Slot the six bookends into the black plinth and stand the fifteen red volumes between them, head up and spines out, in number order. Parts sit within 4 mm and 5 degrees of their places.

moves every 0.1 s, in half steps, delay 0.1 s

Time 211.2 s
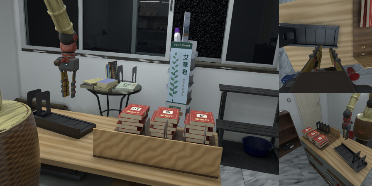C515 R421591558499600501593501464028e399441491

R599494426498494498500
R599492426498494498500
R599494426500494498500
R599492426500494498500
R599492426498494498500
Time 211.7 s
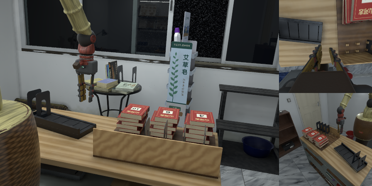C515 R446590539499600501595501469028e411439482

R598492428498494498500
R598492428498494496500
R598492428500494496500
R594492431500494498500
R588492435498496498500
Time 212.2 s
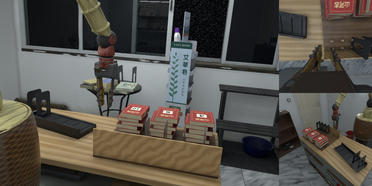C515 R471589522499600501597501474028e422439473

R577492444498496498500e541506484
R562492454
R543494466500498498500
R528496477
R515496487498498498500
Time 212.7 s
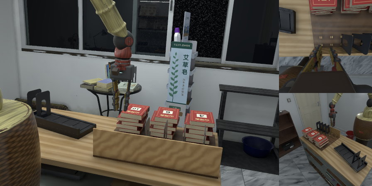C515 R485588511499600501597501477028e429439468

R503496494498498498500
hold
hold
hold
hold
hold
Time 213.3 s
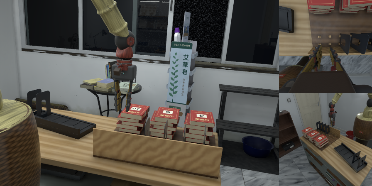C515 R486588511500600500597500477028e429440468

hold
R494498499
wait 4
R498496498
hold
hold
R508496497
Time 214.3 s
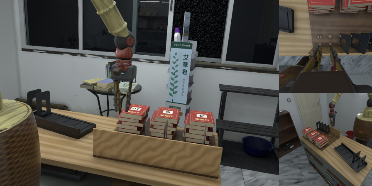C515 R486588511500600500597500477028e429440468

R522496494
R545498488500500498500
R567500482
R586500478500502496500
R590504477500502496500
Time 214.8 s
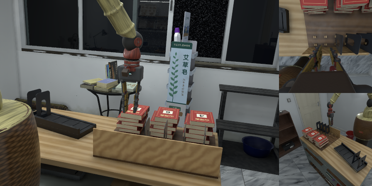C515 R499588508500600500597500477028e436443468

R579514480
R561524484
R535538491500500496500
R516548495
R502550498
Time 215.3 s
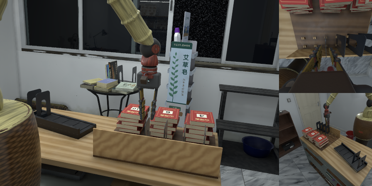C515 R513597505502600499597498477028e446452469

R500542498
R500528498
R498518496
R498506498
R496500498
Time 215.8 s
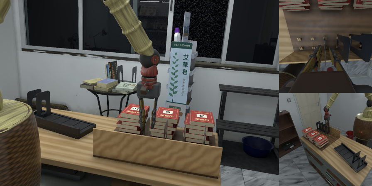C515 R513604505502600499597498477028e449456470

hold
hold
hold
R498496498500500500472
hold
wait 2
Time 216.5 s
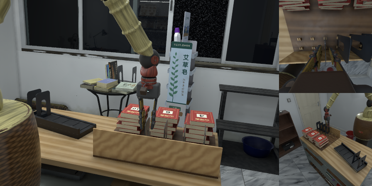C515 R513604505502600499597498477027e449456470

hold
hold
hold
hold
hold
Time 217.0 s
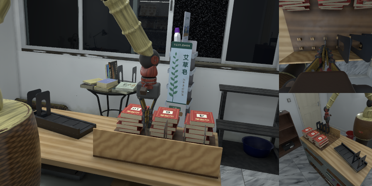C515 R513604505502600499597498477002e449456470

hold
R498494498
R498490498
R496484500
R492476501
R485470507500502500500
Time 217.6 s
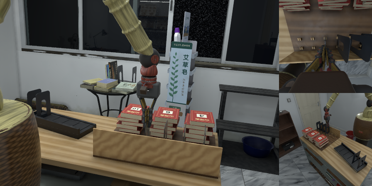C515 R513603505502600499597497477002e448455470

R471464515
R456466526500502502500
R435470536
R426476547502504504500
R413482556502506502500
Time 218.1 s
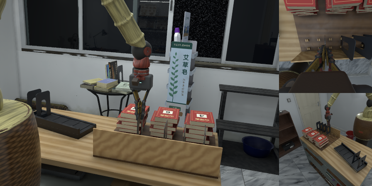C515 R501596513502600499597498475002e440449472

R405486559500506502500
R402486564500506502500
R402484566502506502500
R400486564502506502500
R400482564502504502500
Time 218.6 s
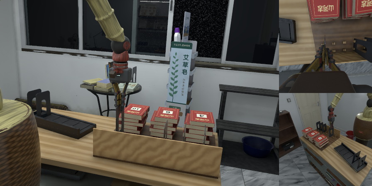C515 R478593529502600500595498469002e427444479

R398482564500504504500
R400480566500506504500
R400482564500506504500
R400482564502506502500
R400480564502506502500
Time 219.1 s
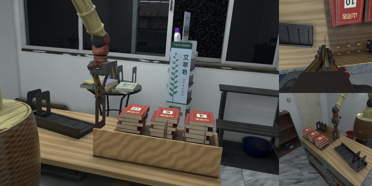C515 R456590544501600499594499466002e417442485

R400480564502506502500
R400480564
R400484564502504504500
R400486566502506504500
R402488566
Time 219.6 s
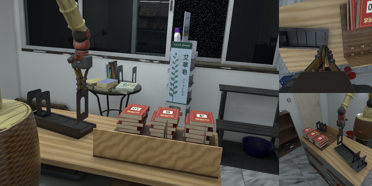C515 R428587561500600500592500461002e402441492

R402492566500506502500
R402498566502506502500
R404502563502506502500
R411508559502504502500
R421512552502504504500
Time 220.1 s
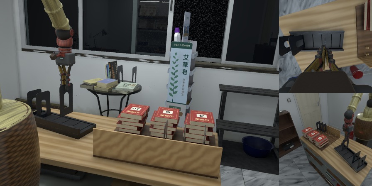C515 R404587578500600500590500456002e391445501

R436520542502504504500
R451524533
R470524521
R483522512
R494518503
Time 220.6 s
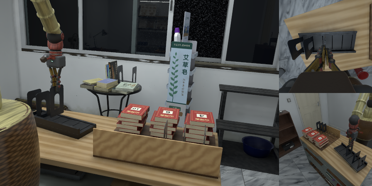C515 R393594586499600500589501455002e386451508

R498512498
R500504498
R500500498500502500500
hold
hold
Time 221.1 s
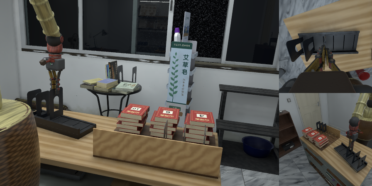C515 R392597586499600500589501454002e386453509

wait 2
R504494496
R506494495
hold
R506496497
R504496498
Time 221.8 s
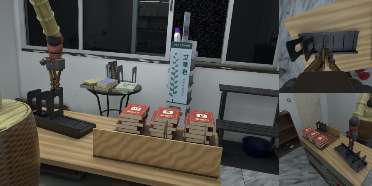C515 R392596586499600500589501454002e386453509

hold
hold
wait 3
R496496496
R488498497
R480500496500498498500
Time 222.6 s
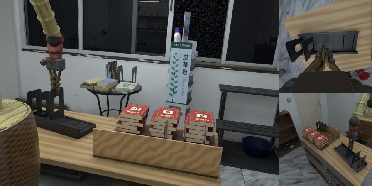C515 R392597586499600500589501454002e385453509

R475500494
R479502494
R490504497
R498506498
R502508498
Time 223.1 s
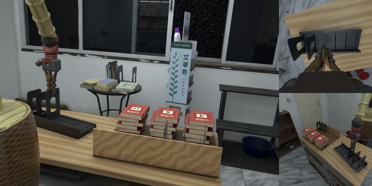C515 R387598585500600500589500455002e383454510

R502508498
R502508498
R500506498
R500504496
hold
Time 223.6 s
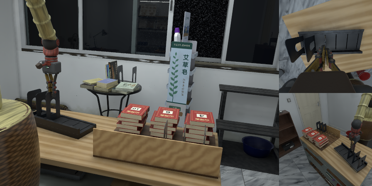C515 R387602586500600500589500455002e383455511

hold
hold
R504498498
R502502498
R502508498
R502512498
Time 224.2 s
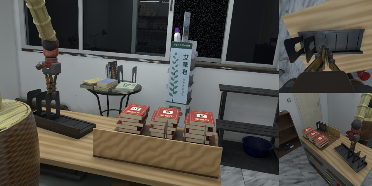C515 R387603585500600500589500455002e383456512

R502510498
R502506498
hold
R502498496
hold
